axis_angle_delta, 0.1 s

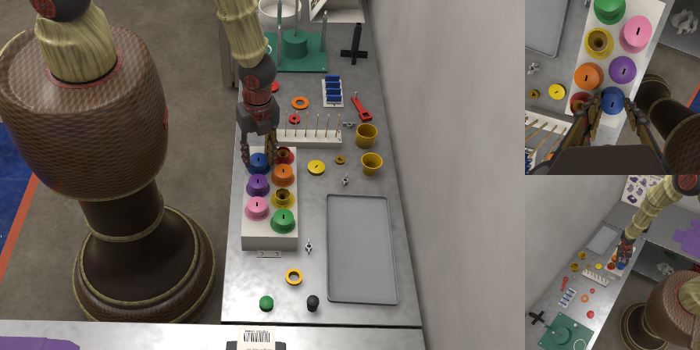R 449 -126 105, 0 0 -100, -94 -35 0, 45. Camera 474 -974 1093, -1 62 -78, 100 1 0

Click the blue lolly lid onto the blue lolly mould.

position: 0.0 0.0 -0.3; rotation: 0.39 0.92 0.00 0.1; gripper: 3.7
